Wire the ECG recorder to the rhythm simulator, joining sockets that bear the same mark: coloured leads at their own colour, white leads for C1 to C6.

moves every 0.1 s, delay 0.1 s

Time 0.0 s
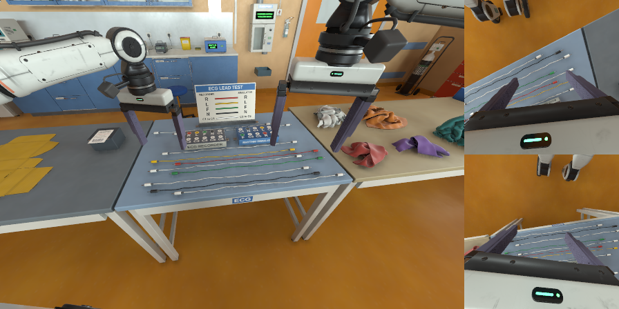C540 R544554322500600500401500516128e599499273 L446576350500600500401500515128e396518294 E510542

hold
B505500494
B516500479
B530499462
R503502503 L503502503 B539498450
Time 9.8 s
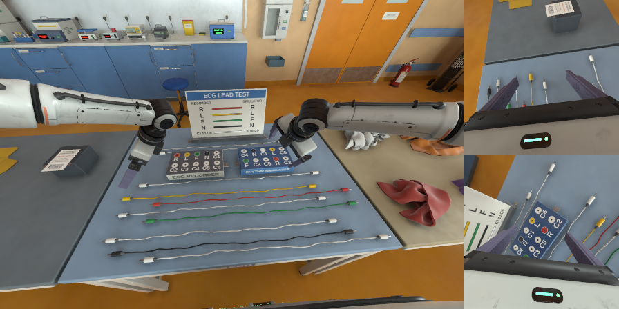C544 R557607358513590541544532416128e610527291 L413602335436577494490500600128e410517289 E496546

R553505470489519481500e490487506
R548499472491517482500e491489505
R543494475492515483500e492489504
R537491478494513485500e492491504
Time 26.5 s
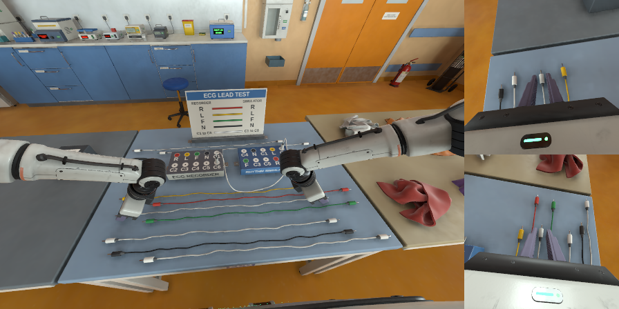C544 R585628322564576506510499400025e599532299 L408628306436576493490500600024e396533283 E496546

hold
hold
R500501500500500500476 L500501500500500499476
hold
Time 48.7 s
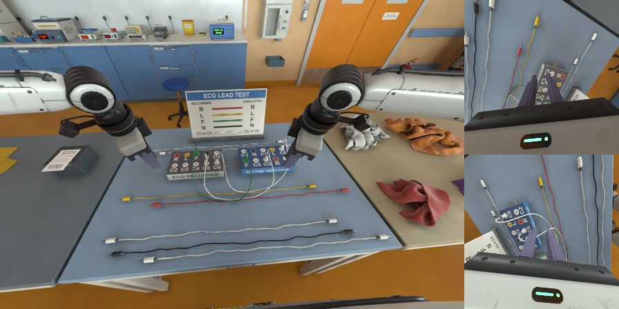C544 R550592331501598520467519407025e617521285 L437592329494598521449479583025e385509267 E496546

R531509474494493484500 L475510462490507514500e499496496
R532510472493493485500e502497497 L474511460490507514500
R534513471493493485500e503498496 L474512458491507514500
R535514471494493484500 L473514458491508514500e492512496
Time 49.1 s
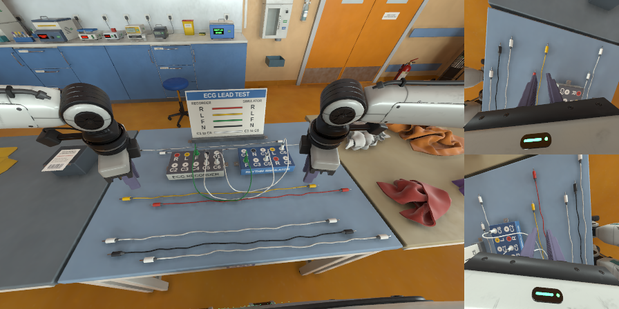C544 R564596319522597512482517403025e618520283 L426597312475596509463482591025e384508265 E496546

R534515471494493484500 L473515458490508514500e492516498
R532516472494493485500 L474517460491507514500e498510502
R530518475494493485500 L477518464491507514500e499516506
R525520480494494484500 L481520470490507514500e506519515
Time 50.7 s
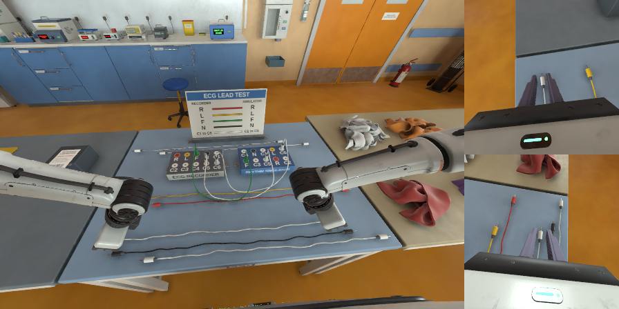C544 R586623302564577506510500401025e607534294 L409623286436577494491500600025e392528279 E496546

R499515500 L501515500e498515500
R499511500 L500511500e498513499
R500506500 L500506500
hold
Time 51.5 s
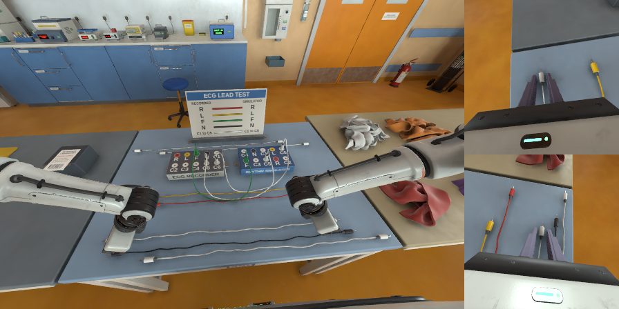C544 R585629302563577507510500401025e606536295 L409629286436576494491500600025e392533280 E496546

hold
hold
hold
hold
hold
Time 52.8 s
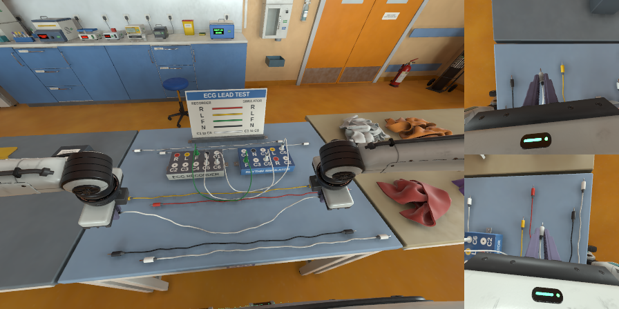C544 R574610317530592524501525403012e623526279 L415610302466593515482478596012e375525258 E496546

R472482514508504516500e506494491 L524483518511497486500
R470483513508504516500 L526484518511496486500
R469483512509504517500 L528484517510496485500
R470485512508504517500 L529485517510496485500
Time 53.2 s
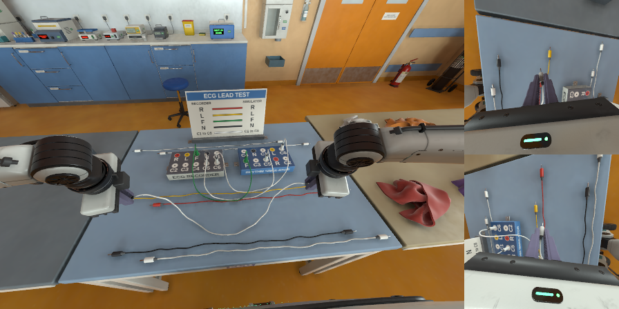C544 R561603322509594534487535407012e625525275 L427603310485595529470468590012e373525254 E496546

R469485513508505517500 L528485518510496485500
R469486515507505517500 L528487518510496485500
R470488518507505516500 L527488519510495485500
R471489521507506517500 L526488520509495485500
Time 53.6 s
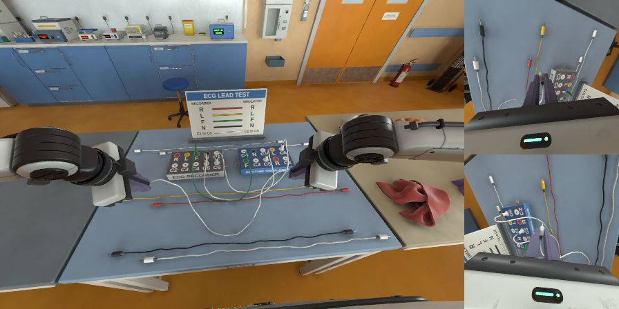C544 R548596329489589545470540413012e626526275 L439597318503590543456463582012e372526252 E496546

R472490523506506517500 L524488522508495484500
R473492525505506517500e497503505 L523489523508494484500e500502500
R474494528505507517500 L521491525508494484500e501502502
R475495531505507517500 L520492526507494484500
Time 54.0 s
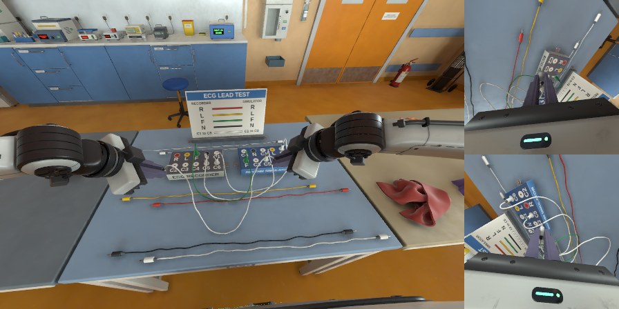C544 R536593340472580553452536420012e624528278 L449592328519582554441466573012e372527253 E496546

R476497534504507518500 L519493526506494484500
R477499536503507518500 L518494527506493484500
R478500537503507517500 L517493528506493483500
R479500537503507517500 L515494528506494483500
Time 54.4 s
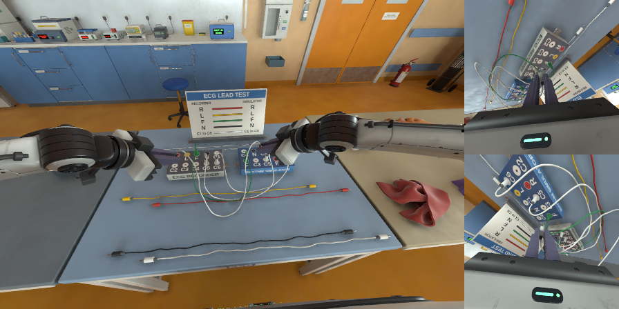C544 R525592355459568560435525428012e620534283 L457590340532570564426476563012e374531256 E496546

R480500537503507517500 L514494528505494484500
R481500535502507516500 L514495526505494486500
R485501528502506513500e486515511 L511496521504495488500
R489500521502505509500 L508496515503496491500
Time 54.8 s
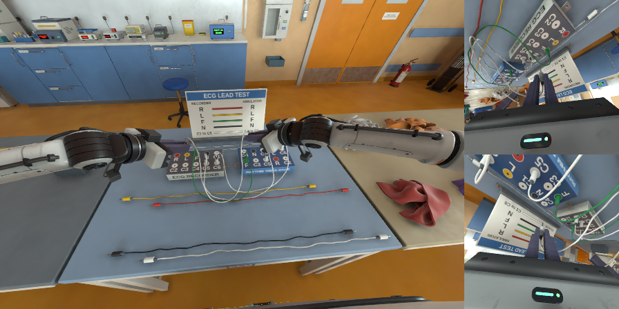C545 R517592370450556566424510435012e614541288 L463587351540558571418489556012e376536260 E496546

R494500511501502505500 L504497507502498495500
L501499502
hold
hold
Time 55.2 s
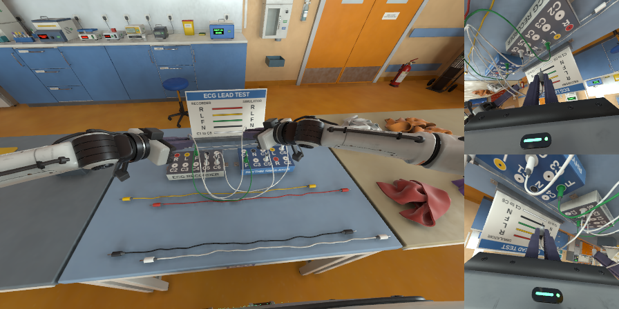C544 R515592373449553568423507437012e613543289 L464587354542555573416492554012e376538260 E496546

hold
R500509504497501499500 L500514503496499500500
R500519507493501499500 L499529506493499500500e507501511
R500527508491500499500 L499540507492500500500
R500531507491500498500 L499542506492500499500
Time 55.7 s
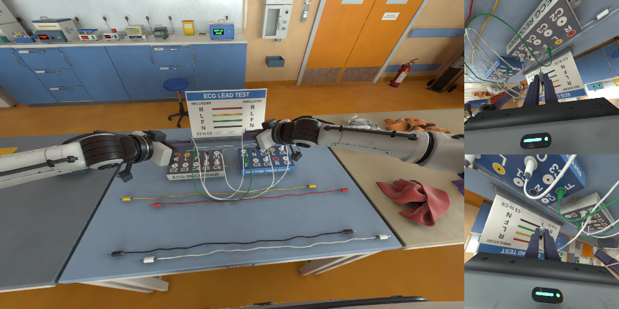C544 R515598375450558564422503437012e609542291 L464595355541559569416496554012e379539264 E496546

R500529504 L499537503494500499500
R501524501498501499500 L499528501
R501519500 L499519500
R500514500 L500513500
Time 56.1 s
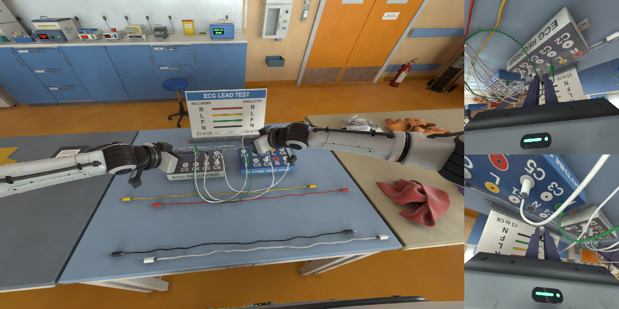C544 R515610376452563561422501437012e606546293 L463610356542564565416500554012e381544266 E496546

R500511500 L500510500
R500509500 L500509499
R500508499 L499508500
R501508500 L499509499
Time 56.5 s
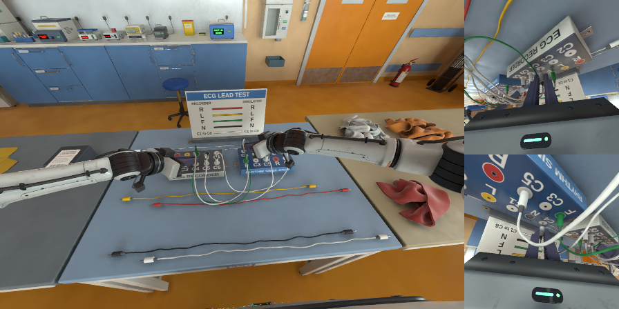C544 R515614377452563561422501437012e605549293 L463614357542563565416500554012e381547266 E496546

R501507500 L499508499
R501506500499500500500
hold
hold
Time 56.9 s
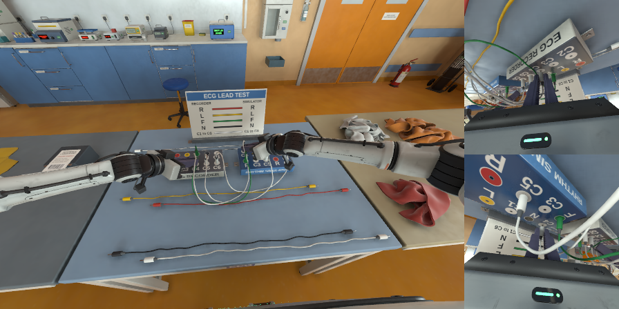C544 R515615377451562561422500437012e606549293 L463615357542563565416500554012e382548266 E496546

R501508500499500499500 L499508499498499501500
R501512500498500498500 L499512498498499502500
R501515499 L499516498497500502500
R501518499 L498519498
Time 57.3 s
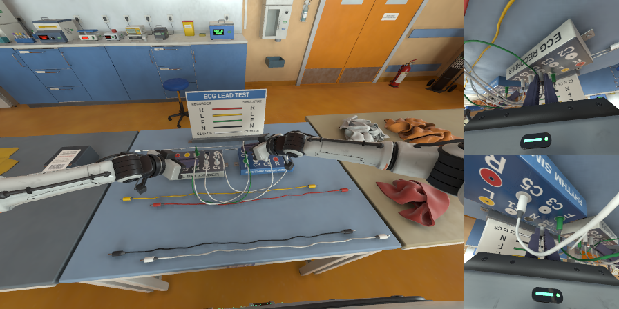C544 R515616377451563561422501437012e605550294 L463616357541563566416499554012e382549267 E496546

R501518499497500498500
R501512499 L498513498
R501506500498501499500 L499507499497499501500
R501500500 L499501499498499501500e500493503
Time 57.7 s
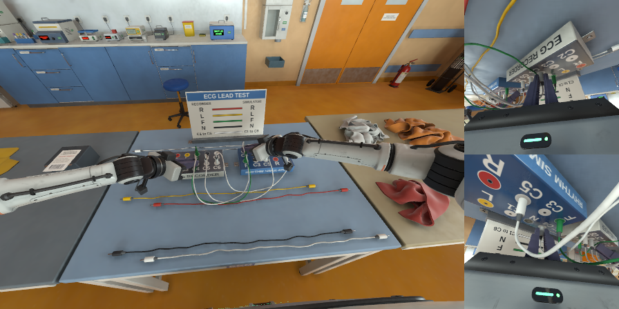C544 R515617377451562561422501437012e605551294 L463617357542563566416499554012e382550267 E496546

R500498500499500500500e500493502 L499499499e500493503
Re499494502
hold
L500499499500500500500
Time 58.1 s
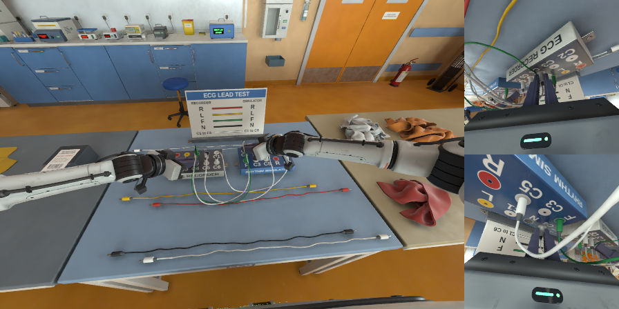C545 R515616376451563560422500437012e605549293 L463617357541564565416500554012e382548267 E496546

hold
R500498500500500500513 L500499499500500500513
hold
hold
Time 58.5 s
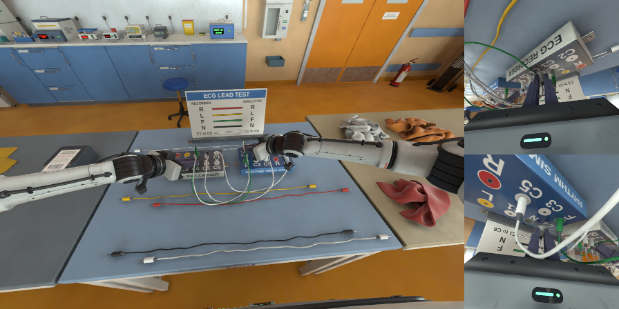C545 R515616376451563560422500437012e605549293 L464617356541564565416500553018e382548267 E496546

hold
hold
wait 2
L500500500
hold
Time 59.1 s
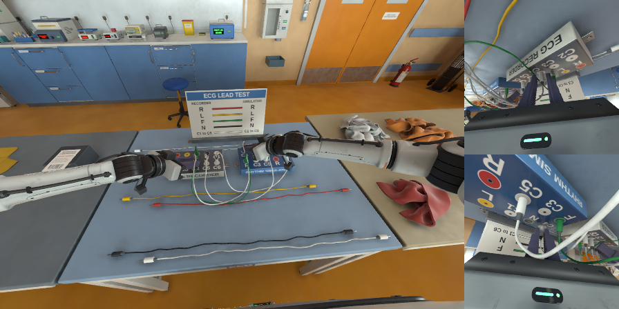C545 R515616377451563560422500437020e605548293 L463617356541564565415500553025e382548267 E496546

hold
R501501499 L500499500
R502494498 L499492498
R504485496500500499500 L497484496
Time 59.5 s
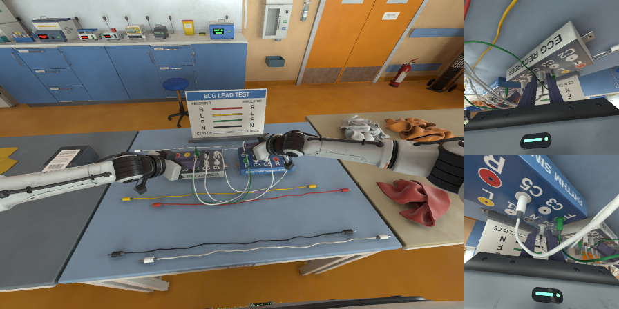C545 R515615376451563560422500437025e606548293 L463616356541564565416500554025e381547266 E496546

R504475494499499497500 L496476494498502503500
R504469494497497494500 L496469494496503506500
R507462493496495491500 L496461493495504508500
R510459489495494489500 L494459489494505510500
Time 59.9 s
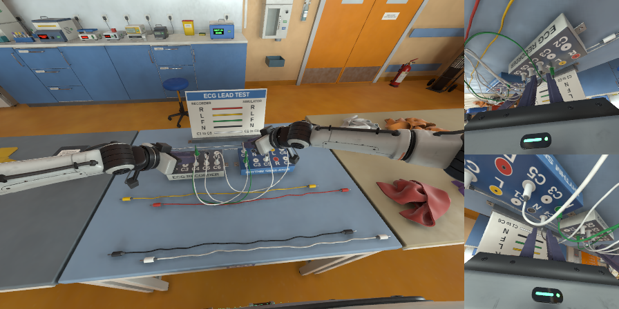C544 R517604374454568557424503435024e608536293 L462604354539568562417497556025e380535266 E496546

R517465482494494487500 L494465482493506512500
R524477476493493486500 L494475477491507513500
R529487474493492485500 L495485475491508514500e506475503
R532493472493492485500e510482489 L495492474491507514500
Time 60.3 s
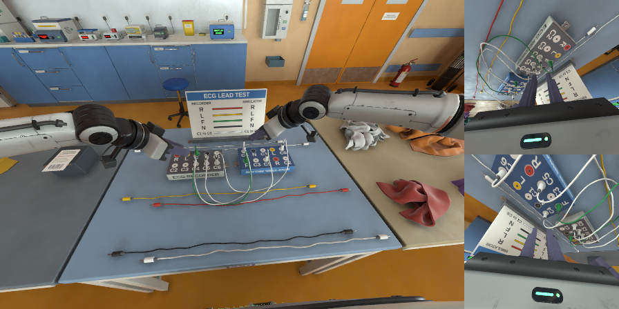C544 R526590366463580547433512427025e612525290 L459590346531581550424489564025e380523266 E496546

R534498470493492484500 L494498472491507514500
R535500470493493484500 L494500471491507514500
R536503470493493484500 L494503471491507515500
R538505469493493484500 L494503471491507515497
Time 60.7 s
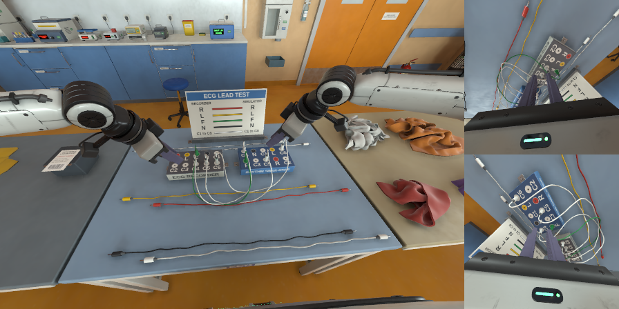C544 R541589353478591536445519418025e617520284 L457589333517592536435483574025e384517268 E496546

R540506468492493485500 L493504470491507514500
R541507467492492485500e511495486 L493505468491507514500
R543508466493492484500 L493507467491507514500
R544508466493493484500 L493507467491507514500e512489509
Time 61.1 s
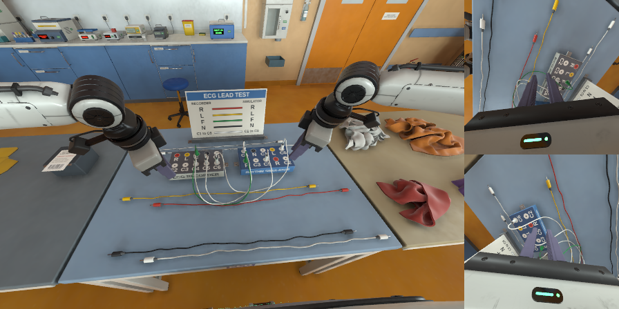C544 R558591339496597524460521411025e622518278 L454591320500597523447481583022e388513272 E496546

R544509466493494485500 L493507467492506513500e515490510
R544509467494494486500 L493508467492506512500e515492510
R543510467494494486500 L493509467492506512500
R543510467494494486500 L493510467493506512500
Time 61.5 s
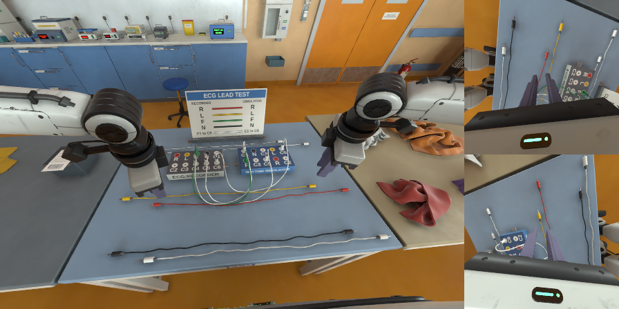C544 R577594324515598516474520406025e629520269 L451594305483598511459482590022e394509276 E496546

R543511468494494487500 L494510467493505511500
R543511468494494488500 L494511467493505510500
R543512468495495488500 L493512467493505511500
R542513468495495487500 L493512468493506511500
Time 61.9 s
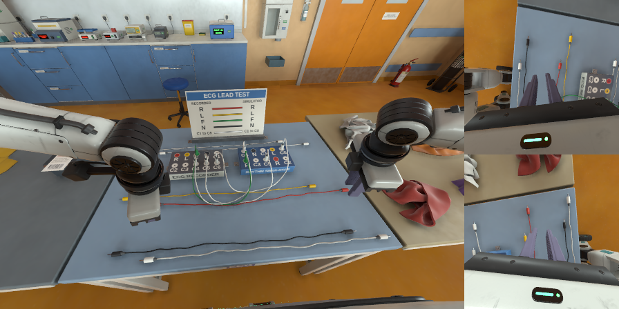C544 R596599310532594511487516402025e636527257 L448599290467594504470486594022e401509282 E496546

R541514469494494487500 L494513469493506511500
R539516469494493486500 L494516470492506512500e531507519
R534520471494493485500 L494520475492506513500e537514521
R527523476493493485500 L494523481492506513500
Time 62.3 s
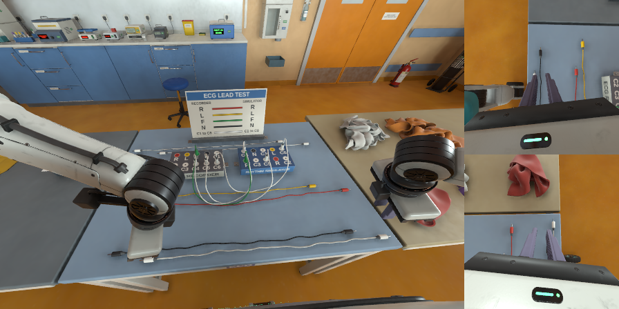C544 R613605296549587507499509400025e639533246 L445605277451587498481492598022e415513290 E496546

R516524483494494487500 L496525489492506512500
R506523490495495489500 L497524496493505510500
R502516496497497493500 L499516500496503506500
R500509499e498506507 L500509501e506506503
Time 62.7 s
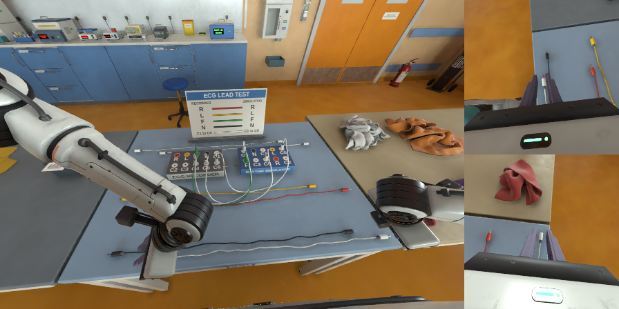C544 R620616289564577506509500400025e637534254 L443616273436577493490500599022e427524296 E496546

hold
hold
hold
L500500500
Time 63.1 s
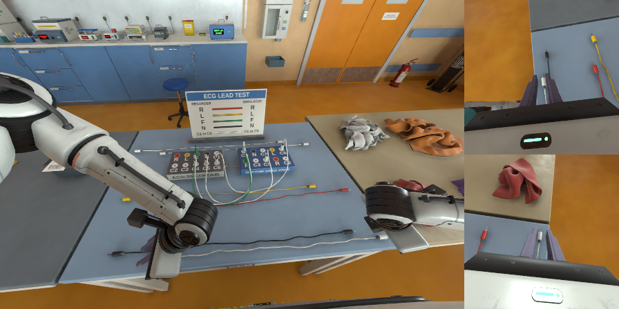C544 R620617289564576506509500400025e637536253 L443618273436576494490500600022e427524296 E496546

R500502500 L500502500
R501511500 L500510500
R502519501 L499519501500501499500
R502521501 L500521501
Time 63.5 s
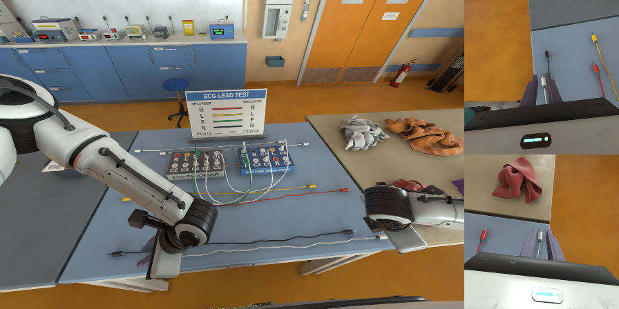C544 R620621289564576506509500400025e636536255 L443621273436576494490500600022e428527297 E496546

R501519501 L500519500
R500516500 L500515500
R499511500 L500511500
R500505500 L500506500
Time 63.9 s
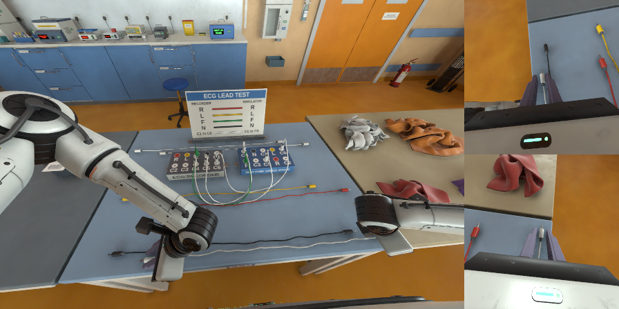C544 R620628290565576505509500400025e635538259 L443628273436577494491500600022e429532297 E496546

R500502500
R500501500500500501500
R500501500500500501476 L500501500500501500479
hold
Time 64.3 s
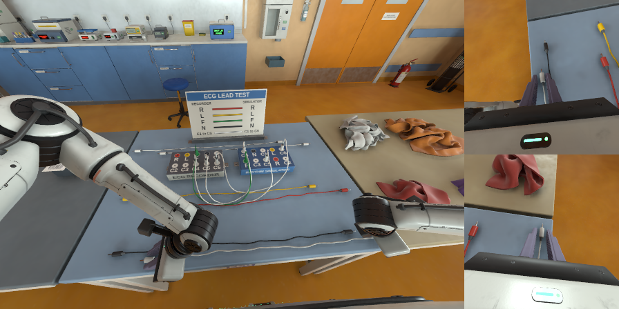C544 R620629290564577506509500400025e635538258 L443629273436577494491500600022e430533297 E496546

hold
hold
hold
hold
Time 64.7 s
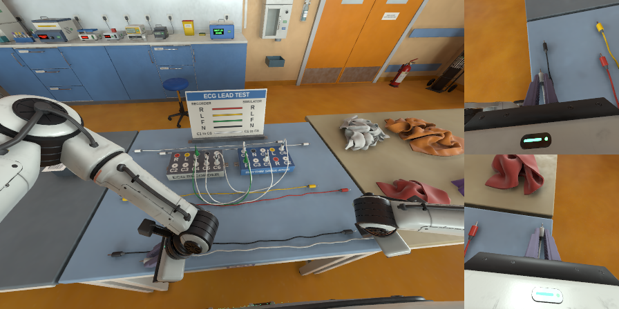C544 R620629290564577506509500400012e635538258 L443629273436576495492500600011e430533297 E496546

hold
hold
R487496505502500503500 L489496505502499497500
R473491510503500506500 L477490510504499494500
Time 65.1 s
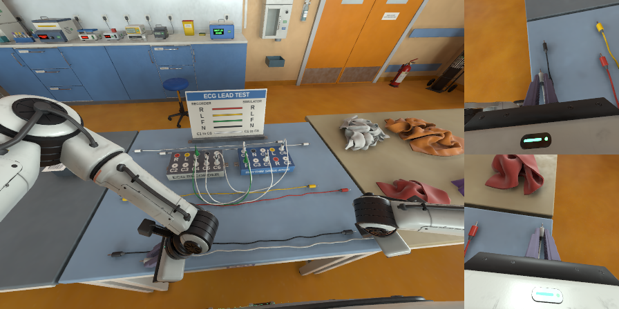C544 R618629290562578506509501400012e635538259 L441628274437577496492499600011e426531296 E496546

R463485514504500508500 L469486514506499492500e443482481
R458482516505501509500 L464483516507499492500e434483471
R454481517506501510500 L462481518507499492500e429487459
R452481518507501511500 L463481519508499492500e428492448
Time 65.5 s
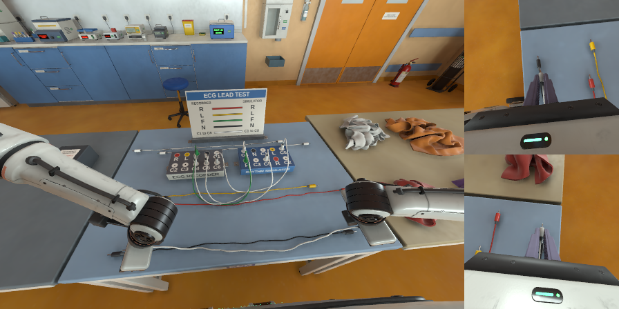C544 R600621297552585512507510401012e631536266 L426621281448585503489490599011e398523283 E496546

R452481519507501512500 L468481520509499490500e436500439
R453480521507502514500 L475480523510498489500e445507435
R456480522508503515500 L484480524511497488500
R459481522509503516500 L494480525512496487500
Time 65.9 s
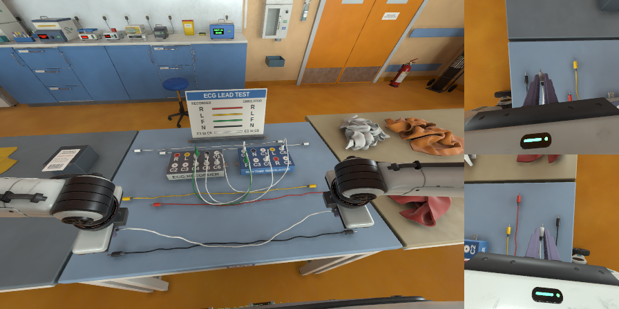C544 R579612306534592521501522402012e627533274 L415612291463592514484478596011e374524256 E496546

R464483521509503516500 L505482525512496486500
R468484521509504517500 L512484525511496486500
R472484521509504517500 L518484525511496486500
R475485520508504516500 L523485524511496485500
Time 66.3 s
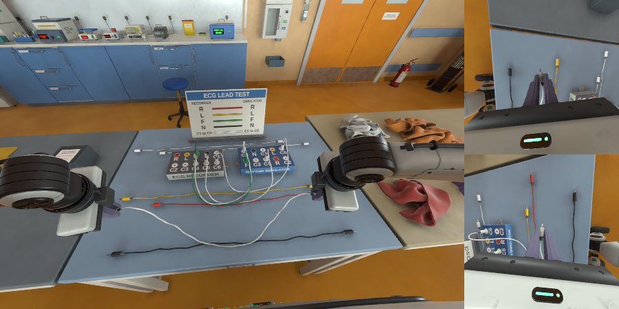C544 R565604315513594532488533407012e628532273 L420604302482594529472467590011e369525244 E496546

R476486520508505516500 L525486524511495485500
R477487521508505517500 L525486524511495485500
R479488521508505517500 L525487525510495485500
R479487521507505517500 L524488526510494485500
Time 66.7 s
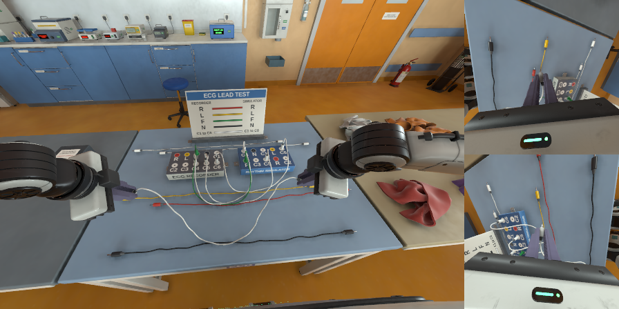C544 R554598324492590543472539412012e630532269 L431598313500590543457461581011e369526243 E496546

R479488523507506517500 L522489527509494485500e499500501
R479490523506506517500 L521489527509494484500e500500501
R480491523505506517500 L520490527508494484500e500501502
R480491524505507517500 L518491527508493484500
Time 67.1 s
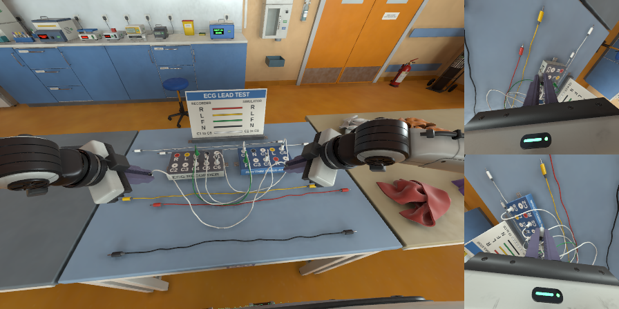C544 R545594334475582551454536419012e631534268 L440593325515582555440463571011e369526244 E496546

R481492526505507517500 L516492528507493484500
R482493526504507517500 L515493528506493484500
R482493526503507517500e496504506 L513494529506493483500
R482494526503507517500 L512494529506493483500
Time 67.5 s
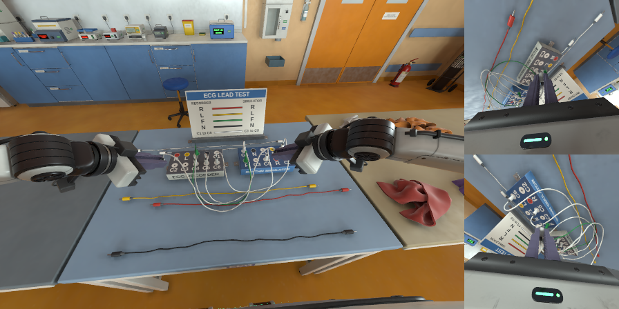C544 R537590346461571559437526427012e629536270 L447590337527571565425473561011e370528248 E496546

R483494526503507517500 L512494529506492484500
R484495525502507517500 L512494529506492484500
R486495523502506515500 L510495525505494486500
R488496519502505512500 L507496520504495488500
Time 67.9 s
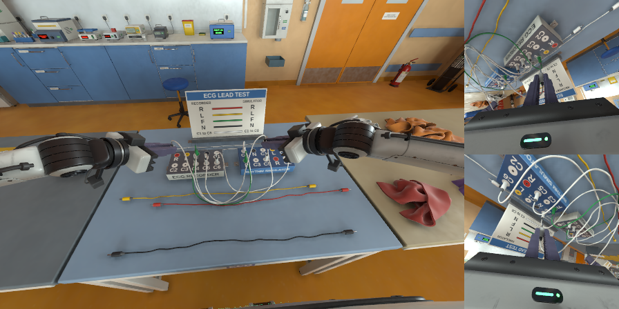C545 R530588357452558566425511435011e626541274 L451588349535558574414488550011e372533252 E496546

R494498510502504507500 L504497511502497493500
R499499503 L501499503
R500499500500500500500
hold
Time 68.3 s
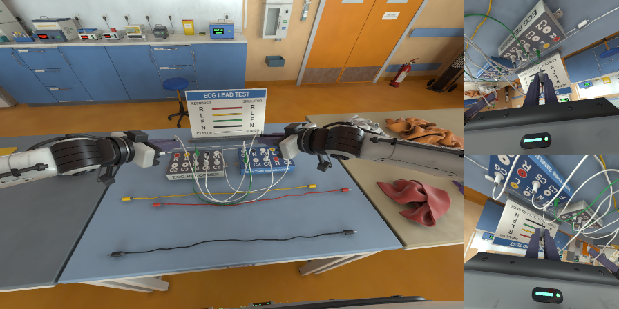C544 R528587359450554568422508437012e625543275 L453587352537554576412492548011e372535253 E496546

hold
L500500500
hold
R500508502498500500500 L500508502498500500500
